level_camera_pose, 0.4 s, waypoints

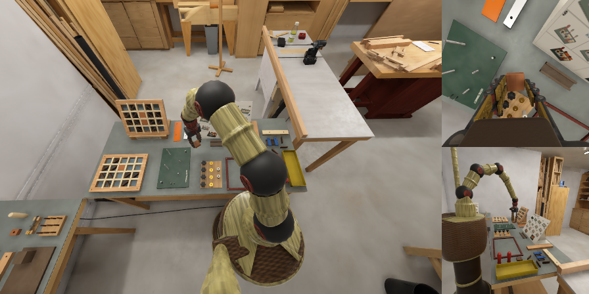R -171 879 540, 0 100 1, 80 0 60, 44. Base. Camera 1891, 0 87 50, 100 0 0
R457720385500600501580500560044 B500500500

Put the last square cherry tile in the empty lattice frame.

R457720385500600501580500559035 B522607499
